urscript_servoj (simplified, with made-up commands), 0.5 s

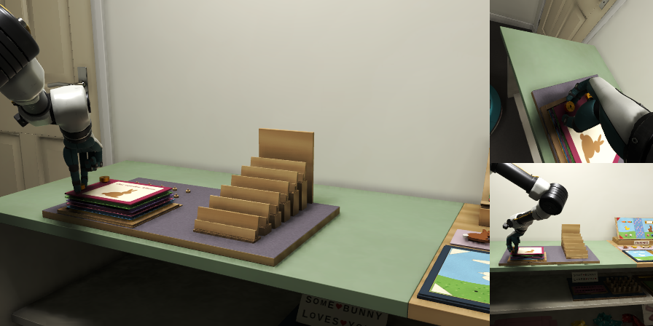R joints -40 56 120 36 -33 9, 290 -358 78, 0 0 -100, 93 36 0, 30, tips 15 24 124, 24 69 125, 6 69 125, -10 41 65, -22 39 59. Torso joints 432. Base. Camera -793 -989 400, 95 21 -23, 21 -98 -1
servoj([-0.7063, 0.9805, 2.0978, 0.6306, -0.5744, 0.1593])
rq_move(175)
set_thumb([0.015, 0.024, 0.124])
set_index([0.024, 0.069, 0.125])
set_middle([0.006, 0.069, 0.125])
set_ring([-0.010, 0.041, 0.065])
set_little([-0.022, 0.039, 0.059])
set_torso([0.432])
set_base([0.000, 0.000, 0.0000])

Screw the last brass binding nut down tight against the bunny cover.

servoj([-0.5061, 1.1078, 1.9692, 1.4698, -0.7947, -0.8981])
set_ring([-0.010, 0.040, 0.065])
set_little([-0.021, 0.039, 0.059])
set_base([0.000, 0.000, -0.0003])
